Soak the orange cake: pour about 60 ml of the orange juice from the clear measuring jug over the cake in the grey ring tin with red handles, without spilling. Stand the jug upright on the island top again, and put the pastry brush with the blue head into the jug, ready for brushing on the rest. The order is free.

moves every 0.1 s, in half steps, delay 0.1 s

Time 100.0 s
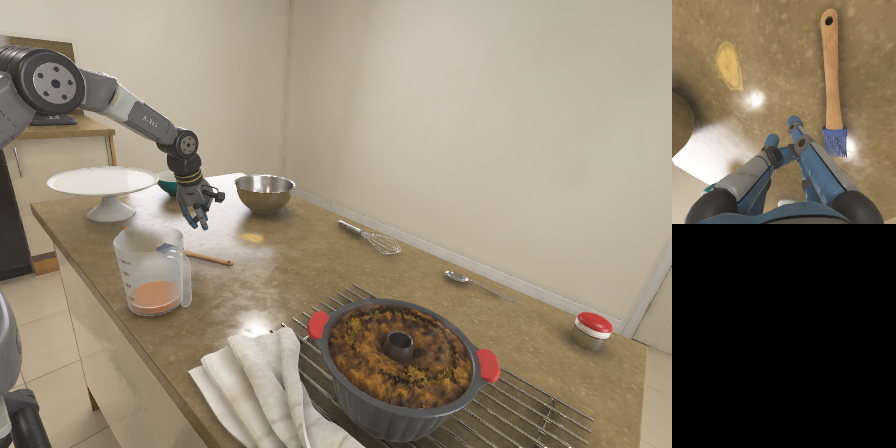C523 R424594460511594532406520473000t500520612i515500630m500525631r482500631e392511385

Ri504500501m500497500
hold
hold
Ri503500501
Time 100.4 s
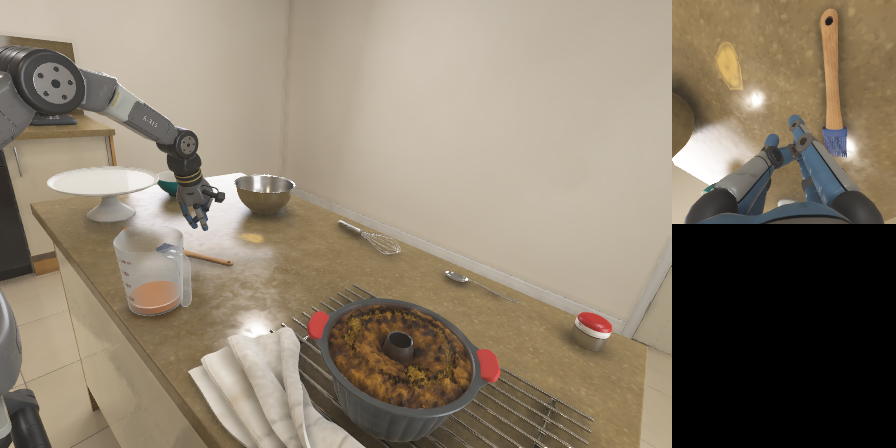C523 R424594460511594532406520473000t500520612i517500631m500525631r482500631e392511385

Ri503500500m500497499
hold
hold
Ri502500500
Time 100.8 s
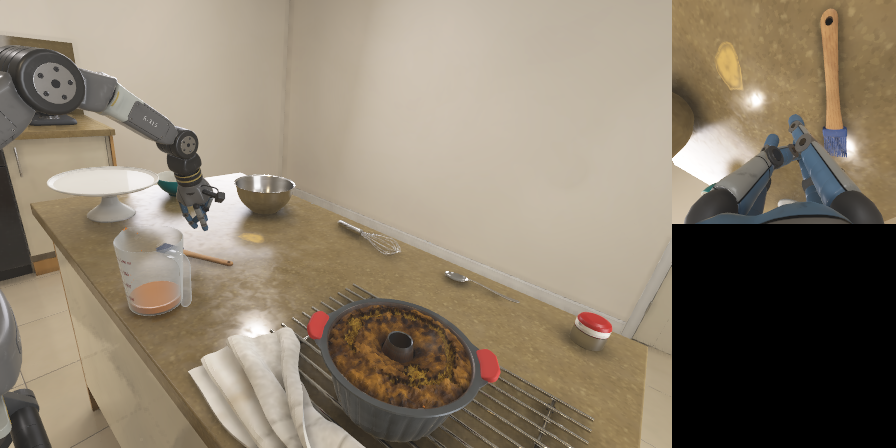C523 R424594460511594532406520473000t500520612i516500631m500525631r482500631e392511385

Ri503500501m500497500
hold
Rt500502498
hold
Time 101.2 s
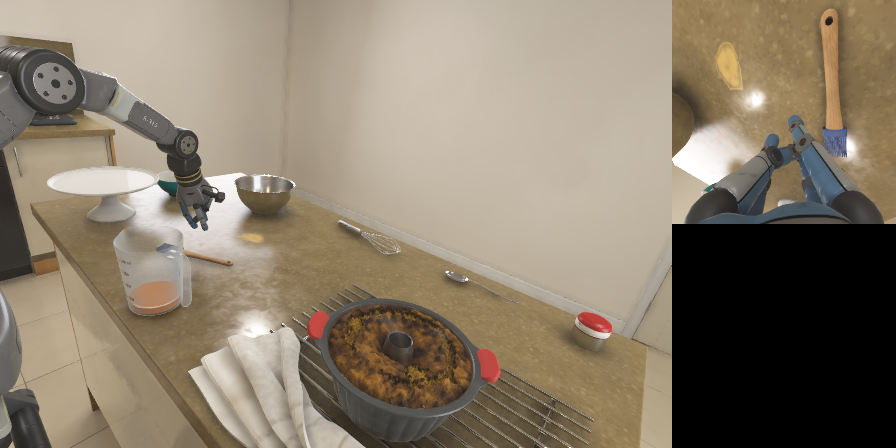C523 R424594460511594532406520473000t500520612i516500631m500525631r482500631e392511385

Ri503500500
Rm500497499
hold
hold
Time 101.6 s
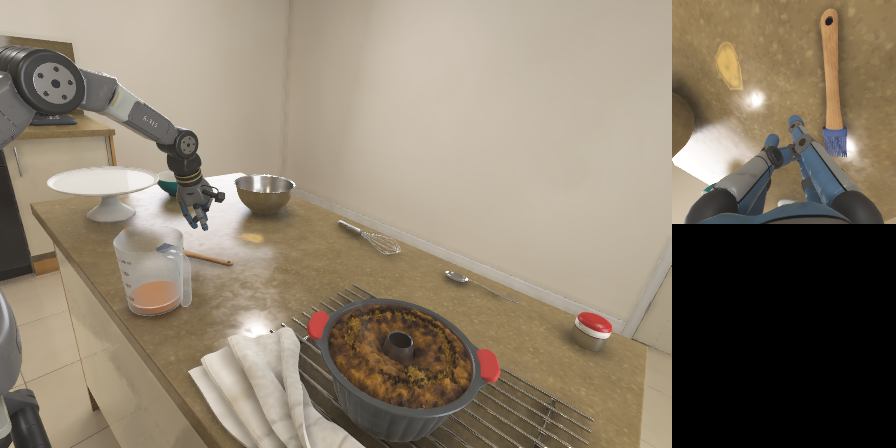C523 R424594460511594532406520473000t500520611i516500630m500525631r482500631e392511385

Ri502500500m500495499
Rt500493505i511500502m500501500r493500501
Rt500469517i538500501m500518501r470500501
Rt500442520i558500494m500537497r444500492
